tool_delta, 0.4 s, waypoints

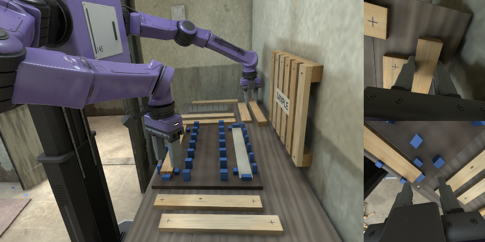R -67 310 533, 0 100 0, 70 0 -71, 49. L 321 374 1137, 5 100 -1, 99 -5 -11, 35. Base. Camera 1193, -4 36 93, 100 10 0

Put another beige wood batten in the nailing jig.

R472535497500500557500 L500500500500500500466 B500500500
